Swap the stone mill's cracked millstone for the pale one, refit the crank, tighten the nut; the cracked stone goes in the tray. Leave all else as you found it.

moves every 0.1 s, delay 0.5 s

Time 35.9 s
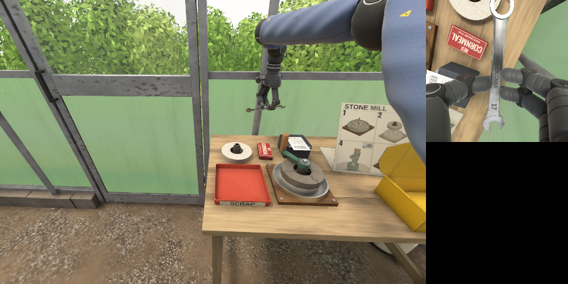C533 R564583456499600498477502597010t500482660i515514661m485514661e579492343 E507532

R467541502501509500500
R472538501501508500500
R479533501501506500500
R487527500501504500500e492521507
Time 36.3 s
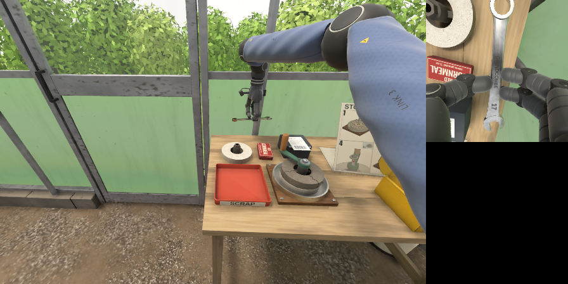C533 R550601460500600499495501600010t500482660i515514661m485514661e571503350 E507532

R492523499e494519506
R496519499e496517505
R498514499e497514504
R499506499e498509502
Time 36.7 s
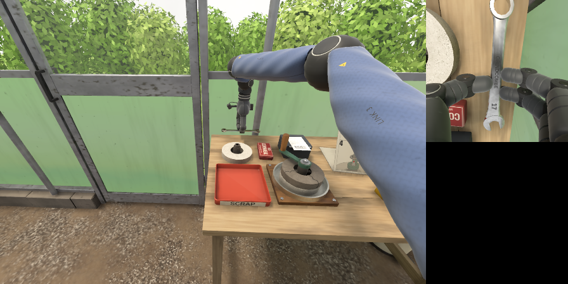C533 R537619462500600499508501600009t500482660i515514661m485514661e568515355 E507532

hold
hold
hold
Rt500507496i500493496m500495497
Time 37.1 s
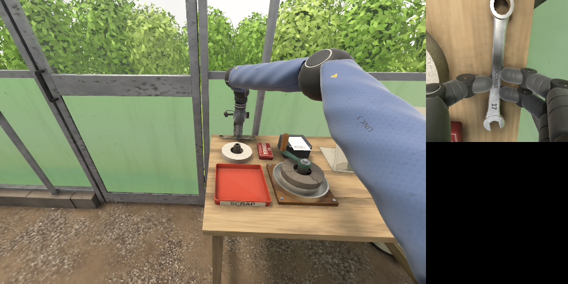C533 R535629462500600500510500599009t500482660i515514661m485514661e566522357 E507532

R499499498t500501500i500499500m500499500
Rt500498500i500502500m500502500
Rt500497500i500503500m500503500
Rt500496500i500505500m500505500
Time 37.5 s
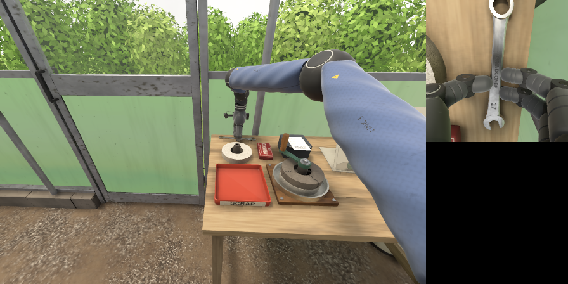C533 R534630463500600500510500599010t500482660i515514660m485514661e567522357 E507532

R500497499t500494499i500507500m500508500
R500488499t500497499m500506500
R499477498501501500500t500499499m500503499
R498465492505500501500m500501499
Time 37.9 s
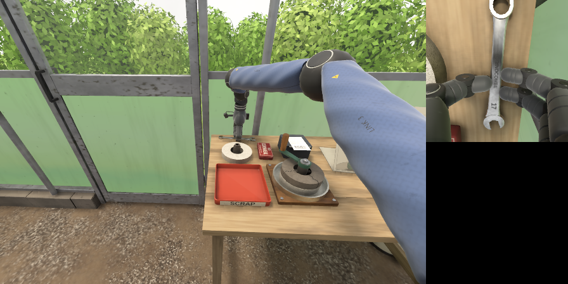C533 R534630462500600500510500599011t500481660i515515660m485514661e567522357 E507532

R498458486510499501500e546465483
R499457482515499501500e559463477
R497461480517498502500e561470474
R495463479519498503500e560476472
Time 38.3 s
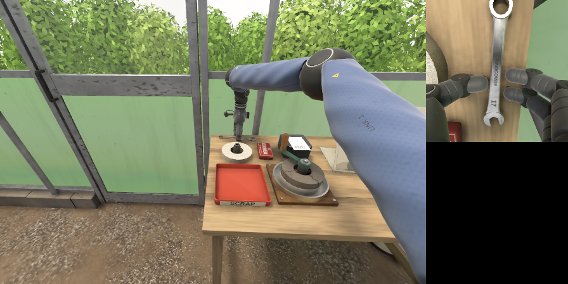C533 R535627462500600500510500599023t500476659i515521660m485522661e567522357 E507532

R495459477521498503500e558476468
R496453473523498503500e556477465
R498453468523498502500e552480464
R503460463520497500500e546484465
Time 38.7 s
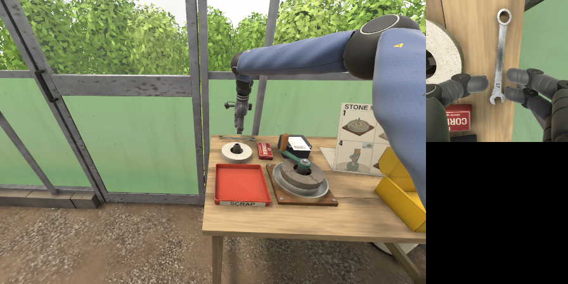C533 R534610457499598518510483598023t500476659i515522660m485522660e585507349 E507532

R511473458514496498500e540487467
R518485455508496496500e536490469
R523493453504496495500e533492470
R525498452500496494500e530494472
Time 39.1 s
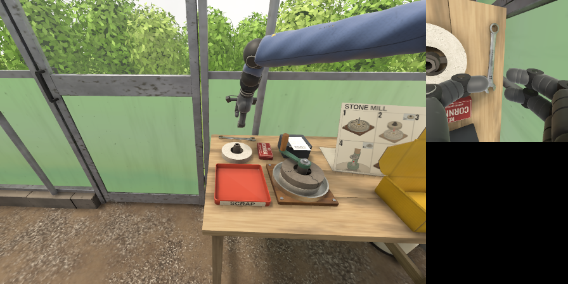C533 R532594449496589545508456589023t500476659i515522660m485522660e610494334 E507532

R526499452499497494500e528495472
R526499452499497493500e526495472
R527500452498497493500e525496471
R527500452498497493500e526497470
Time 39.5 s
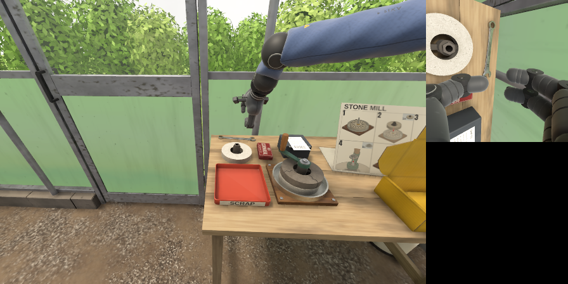C533 R538581430495576565501435576023t500476659i515522660m485522660e628487319 E507532

R526500453498497493500e525499470
R527501454496496493500e525500469
R531503458488496494500e525502469
R535505464479497495500e521503474
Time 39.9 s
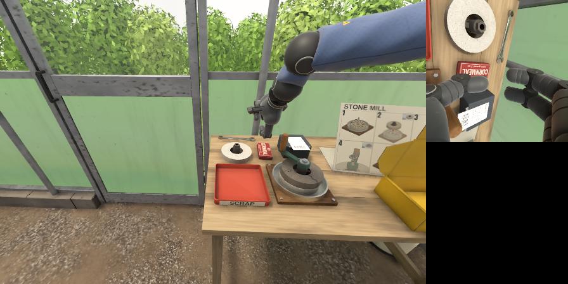C533 R548581412498575566493434575023t500476659i515522660m485522660e640484306 E507532

R536509475471497497500e512505487
R534510484466497499500e502504501
R529509490467498500500e493501513
R523507493472499501500e488500518
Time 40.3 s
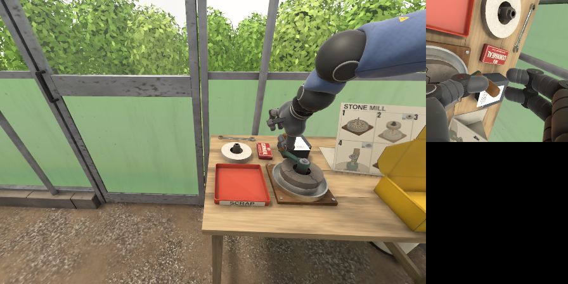C533 R561581389502578563481439577023t500476659i515522660m485522660e651482292 E507532

R516504495480499501500
R510502497487500500500
R504499498493500500500
R500499499
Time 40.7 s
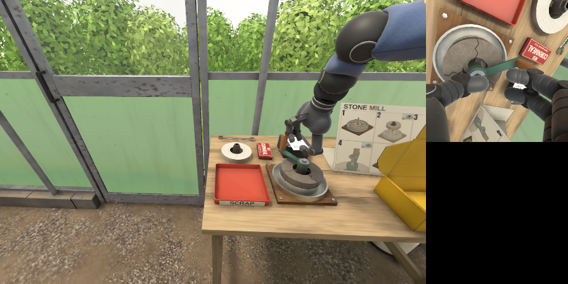C533 R575585379502595532475469592023t500476659i515522660m485522660e656483285 E507532

hold
hold
hold
R499507499500499499500
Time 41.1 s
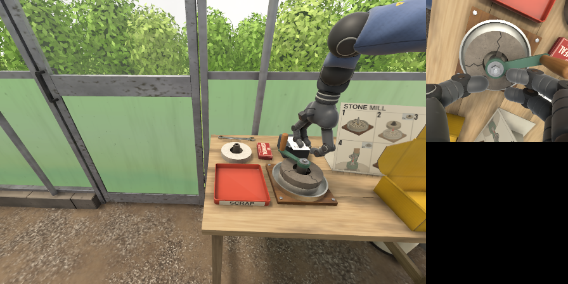C533 R583588375499600501474499597023t500476659i515522660m485522660e652483291 E507532

R499516499500498499500
R500522499500498500500
R500523499500498500500e505512506
R499520498e503509505
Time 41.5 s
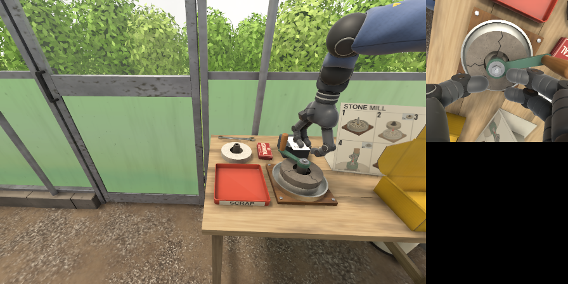C533 R583588375499600500474500596023t500476659i515522660m485522660e652483292 E507532

R498513499e503508504
R498506499e503506502
R499501499
hold
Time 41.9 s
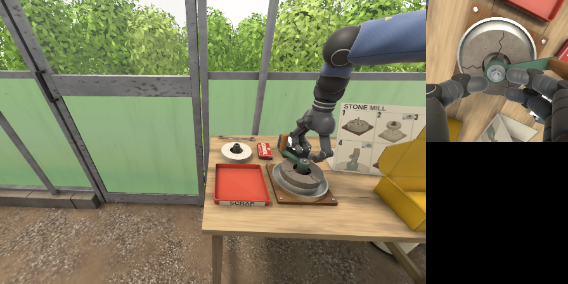C533 R583596375500600500471500596023t500476659i515522660m485522660e652486294 E507532

hold
Rt500505500i500495500m500495500
hold
Ri500495500m500495500
